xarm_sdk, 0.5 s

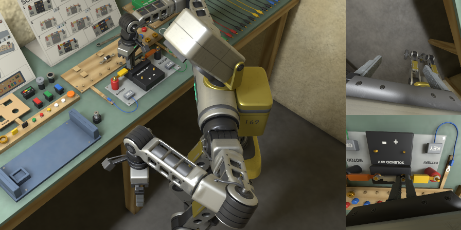R 331 -368 937, 0 0 -100, 50 86 0, 12. L 293 312 1115, 0 0 -100, 0 -100 0, 110. Base. Camera 278 1031 2279, -6 -64 -76, -100 5 4
right.set_servo_cartesian([330.6, -368.4, 937.0, 179.8, 0.0, 149.8])
right.set_gripper_position(93)
left.set_servo_cartesian([292.6, 311.9, 1115.0, 180.0, 0.0, 0.0])
left.set_gripper_position(850)
base.move(0.0, 0.0, 0.0)

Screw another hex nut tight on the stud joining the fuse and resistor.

right.set_servo_cartesian([330.5, -368.4, 937.0, 179.8, 0.0, 83.6])
right.set_gripper_position(0)
